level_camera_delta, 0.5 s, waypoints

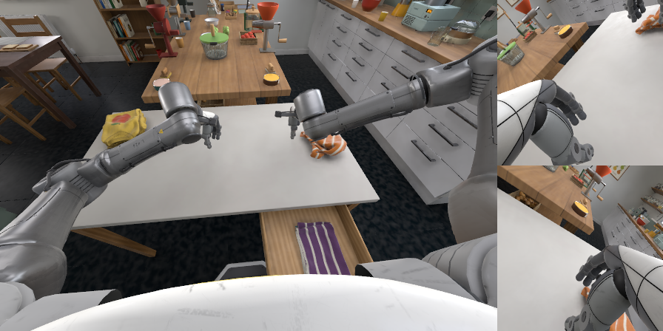R 187 479 555, 4 100 7, 16 -8 98, 60, tips 12 13 134, 25 89 135, 7 88 135, -11 89 131. L -137 450 457, -2 100 -8, -26 -9 -96, 40, tips 14 -23 134, 25 -78 135, 7 -79 135, -11 -79 132. Base. Camera 1414, 0 80 60, 100 0 0

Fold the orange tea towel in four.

R592538572527539494501t500500500i500500500m500500500r500500500 L500500500500500500499t500500500i500500500m500500500r500500500 B500500500
